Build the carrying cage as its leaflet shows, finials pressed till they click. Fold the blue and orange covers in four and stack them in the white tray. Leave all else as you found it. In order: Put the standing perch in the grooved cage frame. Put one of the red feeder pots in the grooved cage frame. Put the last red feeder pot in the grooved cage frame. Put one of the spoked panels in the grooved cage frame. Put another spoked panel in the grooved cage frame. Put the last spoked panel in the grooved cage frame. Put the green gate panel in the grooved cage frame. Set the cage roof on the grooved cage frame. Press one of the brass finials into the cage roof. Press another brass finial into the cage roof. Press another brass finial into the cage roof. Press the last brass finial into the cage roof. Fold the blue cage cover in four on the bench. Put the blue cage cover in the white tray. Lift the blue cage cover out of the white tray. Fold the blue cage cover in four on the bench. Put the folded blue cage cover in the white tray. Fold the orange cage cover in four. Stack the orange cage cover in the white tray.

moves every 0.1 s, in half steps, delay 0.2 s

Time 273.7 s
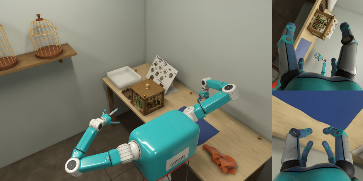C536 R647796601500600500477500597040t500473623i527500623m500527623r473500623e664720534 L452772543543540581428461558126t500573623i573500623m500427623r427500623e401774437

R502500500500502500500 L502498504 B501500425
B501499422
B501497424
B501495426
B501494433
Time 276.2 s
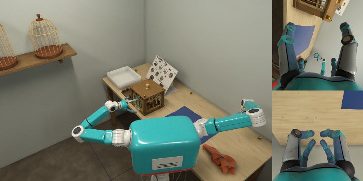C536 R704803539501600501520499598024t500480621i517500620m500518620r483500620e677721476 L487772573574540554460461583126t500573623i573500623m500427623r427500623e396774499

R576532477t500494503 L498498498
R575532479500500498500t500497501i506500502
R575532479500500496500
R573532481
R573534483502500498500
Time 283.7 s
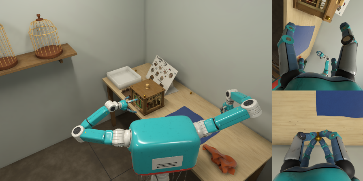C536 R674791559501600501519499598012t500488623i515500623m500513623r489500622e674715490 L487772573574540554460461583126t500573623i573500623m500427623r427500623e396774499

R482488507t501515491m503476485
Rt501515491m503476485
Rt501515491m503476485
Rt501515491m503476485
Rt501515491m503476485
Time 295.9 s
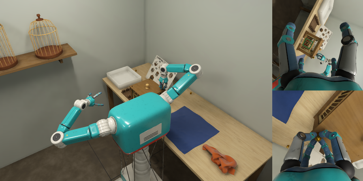C536 R559783644500600499447500585011t500488623i514500623m500513623r489500623e616714602 L412772594541540582427461556126t500573623i573500623m500427623r427500623e364774486

Rt502521486m506469477
Rt502521486m506469477r524500483
Rt502521486m506469477
R500496498t502521486m506469477
Rt502521486m506469477
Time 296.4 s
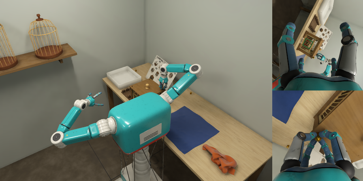C536 R559783644500600500447500585011t500488623i514500623m500513623r489500623e616714602 L412772594541540582427461556126t500573623i573500623m500427623r427500623e364774486

Rt502521486m506469476
Rt502521486m506469477
R500498498t502521486m506469477
Rt502521486m506469477
Rt502521486m506469476
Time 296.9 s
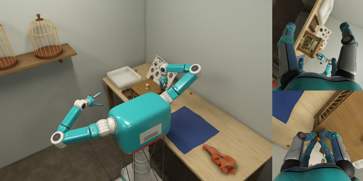C536 R559783644500600500447500585011t500488623i514500623m500513623r489500623e616714602 L412772594541540582427461556126t500573623i573500623m500427623r427500623e364774486

Rt502521486m506469476
Rt502520487i470500478m505469477r523500484
Rt501510495i484500492m502484492r512500494
Rt500499500i500500501m500500501r500500501
Rt500498500i501500500m500501500r499500500
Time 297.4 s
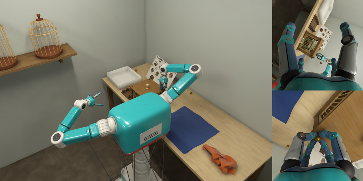C536 R559783644500600500447500585011t500488623i514500623m500513623r489500623e616714602 L412772594541540582427461556126t500573623i573500623m500427623r427500623e364774486

Rt500497499i502500499m500502499r498500499
Rt500497500i503500499m500503499r497500499
Rt500495500i505500499m500506499r494500499
Ri505500500r494500500
Ri502500500m500503499
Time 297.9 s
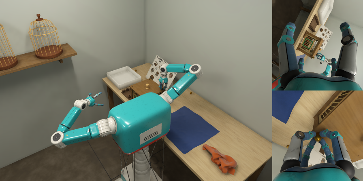C536 R559783644500600500447500585019t500484623i517500623m500516623r485500623e616714602 L412772594541540582427461556126t500573623i573500623m500427623r427500623e364774486

Ri500500501m500501500r498500501
hold
hold
hold
R502472500t500496500i504500500m500504500r496500500
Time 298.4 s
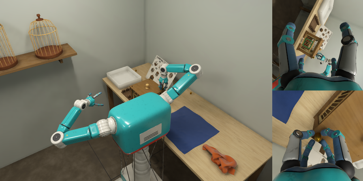C536 R559783644500600500447500585026t500480623i520500623m500520623r480500623e616714602 L412772594541540582427461556126t500573623i573500623m500427623r427500623e364774486

R510450501
R538452508500510502500m500503500
R567468516500518502500
R587488522500524500500
R593506524502526500500
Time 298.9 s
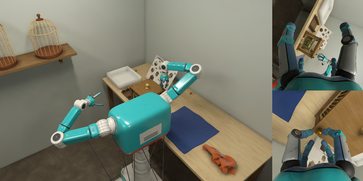C536 R564776645500600500451500587033t500477623i523500623m500523623r477500623e616709594 L412772594541540582427461556126t500573623i573500623m500427623r427500623e364774486

R593516526500526500500
R590518528500524500500
R588524534500524498500
R584532539502524498500
R575540543502522500500
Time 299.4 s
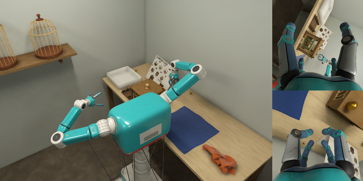C536 R588779653499600500472500596034t500476623i524500623m500523623r476500623e617707588 L412772594541540582427461556126t500573623i573500623m500427623r427500623e364774486

R573544547500520500500
R571544549500520498500
R571544549502522498500
R571544547502522498500
R571544547502520498500
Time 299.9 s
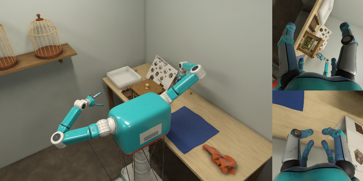C536 R609790665500600500492500600034t500476623i524500623m500523623r476500623e618714598 L412772594541540582427461556126t500573623i573500623m500427623r427500623e364774486

R571544549502520500500
R571544549500520500500
R571546549500520498500
R567550546502518498500
R557560544502514498500
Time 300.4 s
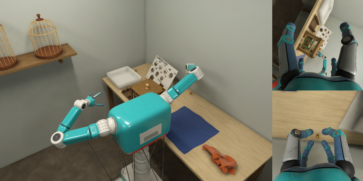C536 R628803678500600500511500599034t500476623i524500623m500523623r476500623e619727611 L412772594541540582427461556126t500573623i573500623m500427623r427500623e364774486

R546568541502510500500
R532568534
R522560525
R515546519500500498500
R509532515
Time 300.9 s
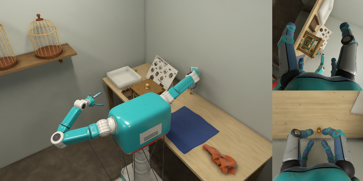C536 R641822689501600501521499598034t500476623i524500623m500523623r476500623e615746624 L412772594541540582427461556126t500573623i573500623m500427623r427500623e364774486

R505516508
hold
R500496498
hold
hold
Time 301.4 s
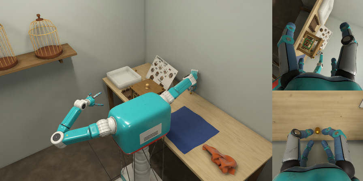C536 R642826691501600501521499598034t500476623i524500623m500523623r476500623e613751627 L412772594541540582427461556126t500573623i573500623m500427623r427500623e364774486

hold
R502500500
R502504500
R502508500
R502510500
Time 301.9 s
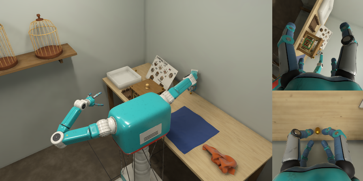C536 R642827691501600501521499598034t500476623i524500623m500523623r476500623e613752627 L412772594541540582427461556126t500573623i573500623m500427623r427500623e364774486

R502510500
R502508500
R502508500
R502510500
R502510500
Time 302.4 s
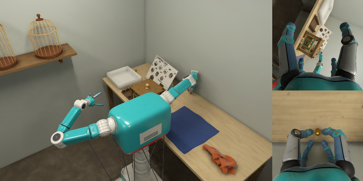C536 R642830691501600501521499598034t500476623i524500623m500523623r476500623e612755628 L412772594541540582427461556126t500573623i573500623m500427623r427500623e364774486

R502510500
R500510500
R500508500
R502508500
R502510500
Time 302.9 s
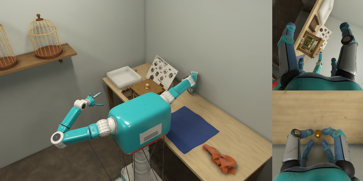C536 R643833691501600501521499598034t500476623i524500623m500523623r476500623e612757629 L412772594541540582427461556126t500573623i573500623m500427623r427500623e364774486

R500510500
R500506500
R500504500
R500502498
hold
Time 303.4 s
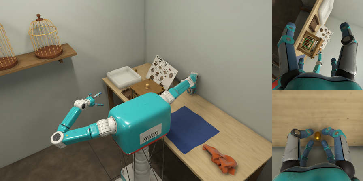C536 R643836692501600501521499598034t500476623i524500623m500523623r476500623e611760630 L412772594541540582427461556126t500573623i573500623m500427623r427500623e364774486

hold
Rt500503500i496500500m500497500r504500500
Rt500504500i494500500m500495500r506500500
Rt500504500
Rt500504500i494500499m500495500r506500499
Rt500504500i494500499m500495500r506500499
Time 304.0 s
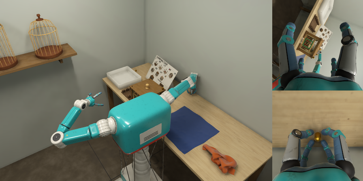C536 R643836692501600501521499598028t500479623i520500624m500521623r480500624e611760629 L412772594541540582427461556126t500573623i573500623m500427623r427500623e364774486

Rt500504500i495500500m500495500r505500500
Rt500504500i495500500m500495500r505500500
Rt500504500i499500500m500495500r502500500
Ri500500499m500495500r499500500
Rt500503498i493500497m500494497r507500497
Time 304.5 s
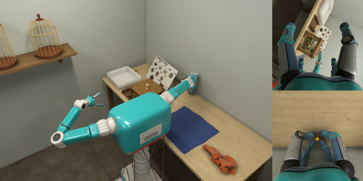C536 R643836692501600501521499598016t500485623i515500624m500514624r486500624e611760629 L412772594541540582427461556126t500573623i573500623m500427623r427500623e364774486

Rt500511493i480500489m500482489r519500489
Rt500519488i471500481m500473480r529500480
Rt500521487i469500478m500471478r531500478
Rr530500478
hold
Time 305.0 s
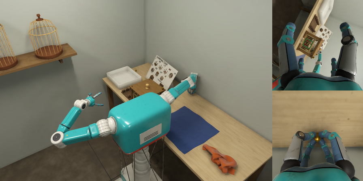C536 R643836692501600501521499598012t500487622i513500623m500512623r488500623e611760629 L412772594541540582427461556126t500573623i573500623m500427623r427500623e364774486

hold
R498474496500502500500
R493450490
R486426473500500500500
R477416458500496500500
R471412450500494500500
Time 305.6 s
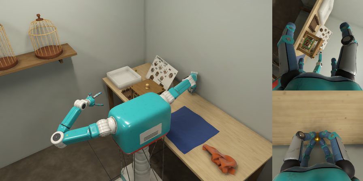C536 R641830690501600501521499598011t500487622i512500623m500512623r488500622e615749625 L412772594541540582427461556126t500573623i573500623m500427623r427500623e364774486

R465416446498494502500
R461420443498494504500
R459420445498492504500
R449426451500490502500e500436444
R437432458500486500500
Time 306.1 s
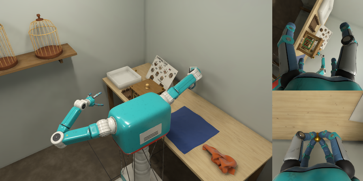C536 R633807677501600501516499599011t500487622i512500623m500512623r488500622e618723609 L412772594541540582427461556126t500573623i573500623m500427623r427500623e364774486

R428438465498482500500
R422440469498482500500
R418442469500482502500
R418444469500480502500
R420444469500480500500
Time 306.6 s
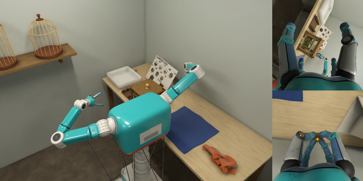C536 R614790667501600500502500600011t500487622i512500623m500512623r488500622e617711597 L412772594541540582427461556126t500573623i573500623m500427623r427500623e364774486

R420444471498480500500
R417446475498480500500
R415450483500480502500
R410464502500480502500
R406476524500478500500t500520487i471499479r529499479
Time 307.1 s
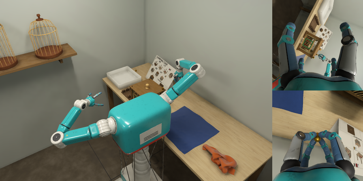C536 R592776659501600500484500599011t500487622i512500623m500512623r488500622e615707592 L412772594541540582427461556126t500573623i573500623m500427623r427500623e364774486

R407488540498478500500
R409492546498478500500
R421494541500482500500
R429492538502484502500e477630611
R427492538502484502500e452596597
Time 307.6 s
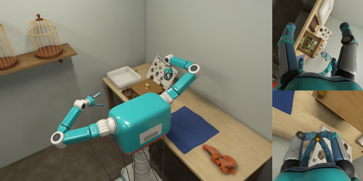C536 R567772667501600499464501593011t500487622i512500623m500512623r488500622e615728617 L412772594541540582427461556126t500573623i573500623m500427623r427500623e364774486

R415490541500482500500e428554588
R409494544500482500500e419524575
R411500546500482500500e420508561
R419508547502486500500e427492545
R433514544e440490532
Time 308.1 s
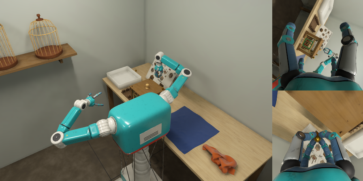C536 R545771679500600500450500587011t500487622i512500623m500512623r488500622e597743639 L412772594541540582427461556126t500573623i573500623m500427623r427500623e364774486

R448516537e450488523
R464514528e465494516
R479508517e479500509
R490502505
hold
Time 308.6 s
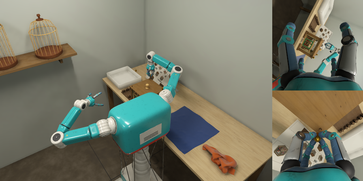C536 R530775689500600500446500584011t500487622i512500623m500512623r488500622e585741645 L412772594541540582427461556126t500573623i573500623m500427623r427500623e364774486

hold
hold
hold
hold
hold
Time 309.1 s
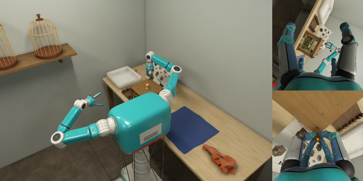C536 R530775689500600500446500584011t500487622i512500623m500512623r488500622e584741645 L412772594541540582427461556126t500573623i573500623m500427623r427500623e364774486

R504496498i471499479r529499479
Ri471499479r529499479
Ri471499479r529499479
Ri471499479r529499479
Ri471499479r529499479
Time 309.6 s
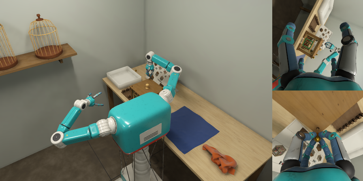C536 R530775689500600500446500584011t500487622i512500623m500512623r488500622e585741645 L412772594541540582427461556126t500573623i573500623m500427623r427500623e364774486

R500500498i471499479r529499479
R500506498i471499479r529499479
R500510498i471499479r529499479
R500510496i471499479r529499479
R500510496i471499479r529499479
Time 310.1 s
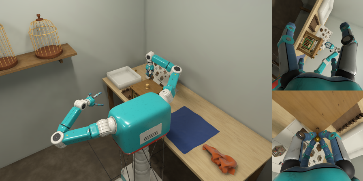C536 R530777689500600500446500584011t500487622i512500623m500512623r488500622e585741645 L412772594541540582427461556126t500573623i573500623m500427623r427500623e364774486

R500510496i471499479r529499479
R500508498i471499479r529499479
R500504498i471498479r529498479
Ri471498479r529498479
Ri471498480r529498479
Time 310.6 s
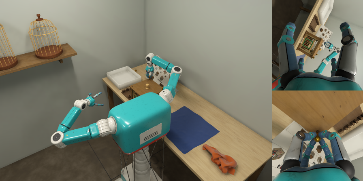C536 R530780688500600500446500584011t500487622i512500623m500512623r488500622e586742645 L412772594541540582427461556126t500573623i573500623m500427623r427500623e364774486

Ri471498480r529498479
Ri471498480r529498479
Rt500520486i471498479r529498479
Ri471498479m500471478r529498479
R500502498i471498479r529498479
R500504498t500520487i471498480r529498479
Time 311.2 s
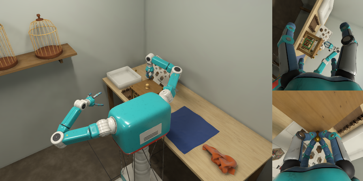C536 R530780688500600500446500584011t500487622i512500623m500512623r488500622e586742645 L412772594541540582427461556126t500573623i573500623m500427623r427500623e364774486

R502504498i471498480r529498479
R502502498i471498480r529498479
R502502498i471498480r529498479
R500502498i471498480r529498479
R500502498i471498480r529498479
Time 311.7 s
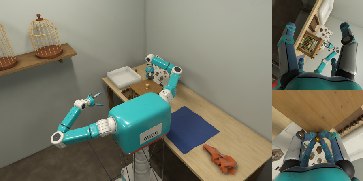C536 R530782688500600500446500584011t500487622i512500623m500512623r488500622e586743645 L412772594541540582427461556126t500573623i573500623m500427623r427500623e364774486

R500502498i471498480r529498480
R502502500i471498480r529498480
R502502500i471498480r529498479
R500502498i471498480r529498479
R500502498i471498480r529498479
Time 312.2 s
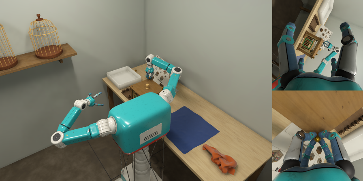C536 R530783688500600500446500584011t500487622i512500623m500512623r488500623e586743645 L412772594541540582427461556126t500573623i573500623m500427623r427500623e364774486

R500502498i471498480r529498479
R502502498i471498480r529498479
Ri471498480r529498479
R500500500i471498480r529498479
R500502500i471498480r529498479
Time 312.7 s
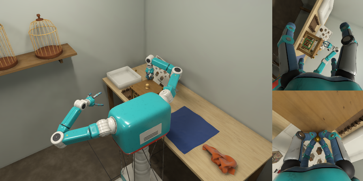C536 R530784688500600500446500584011t500487622i512500623m500512623r488500622e587744645 L412772594541540582427461556126t500573623i573500623m500427623r427500623e364774486

Ri471498480r529498479
R500498498i471498480r529498479
R500496500i471498480r529498479
Ri471498480r529498479
Ri471498480r529498480
Ri471498480r529498480
Ri471498480r529498480
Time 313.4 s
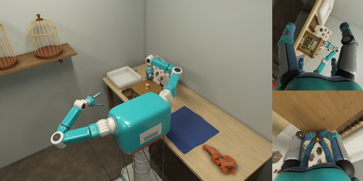C536 R530784688500600500446500584011t500487622i512500623m500512622r488500623e587744645 L412772594541540582427461556126t500573623i573500623m500427623r427500623e364774486

Ri471498480r529498479
R502502500i471498480r529498479
R502508500i471498480r529498479
R500512500i471498480r529498479
R500516500i471498480r529498479
Ri471498480r529498479
Ri471498480r529498479
Ri472498480r529498479
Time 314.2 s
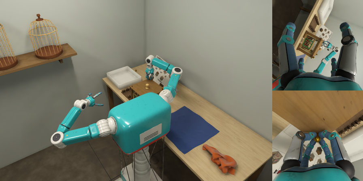C536 R530785688500600501446499584011t500487622i512500622m500512622r488500622e587744645 L412772593541540582427461556126t500573623i573500623m500427623r427500623e364774486

Ri472498480r529498479
Ri472498480r529498479
R502516500i472498481r529498480
Ri472498481r529498480
Ri472497481r529498480
Ri472497481r528498480
Ri472497481r528497480
R500500500500500500500i472497481r528497480
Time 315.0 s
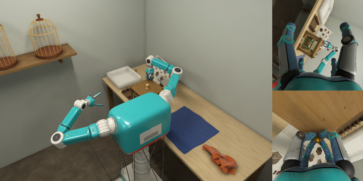C536 R530785688499600501446499584010t500487622i512500622m500511622r488500622e587745645 L412772593541540582427461556126t500573623i573500623m500427623r427500623e364774486

R500502500i472497481r528497480
R502508500498500498500i472497481r528497480
Ri472497481r528497480
R502504500i472497481r528497480
Ri472497481r528497480
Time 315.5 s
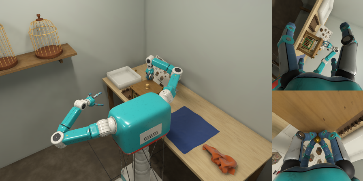C536 R530785688500600501446499584010t500487622i512500622m500511622r488500622e587745645 L412772593541540582427461556126t500573623i573500623m500427623r427500623e364774486

R502502500i472497481r528497480
R502500500i472497481m500472479r528497480
R502498500i472497481r528497480
Ri472497480r528497480
Ri472497480r528497480
Ri472497480r528497480
Ri472497480r528497479
Ri472497480r528497479
Ri472497480r528497479
Ri472497481r528497480
Ri472497481r528497480
Ri472497481r528497480
R502496498i472497480r528497479
R500494498i472497480r528497479
Ri472497480r528497479
Ri472497480r528497479
Ri472497480r528497479
Ri472497480r528497479
Ri472497480r528497479
Ri472497480r528497479
Ri472497480r528497479
Rt500520486i472497480r528497479
Rt500517490i477498486m500477485r524498485
Rt500507496i490499495m500491495r510499495
Rt500499500i501500500m500501500r499500500
Rt500498500i502500500m500502500r498500500
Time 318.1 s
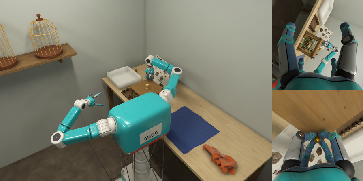C536 R530785688500600500446500584011t500487622i512500623m500512622r488500623e587744645 L412772594541540582427461556126t500573623i573500623m500427623r427500623e364774486

Rt500497500i503500500m500502500r498500500
Rt500497499i503500499m500503499r497500499
Rt500495500i506500500m500506500r494500499
Rt500497501r495500500
Rt500498501
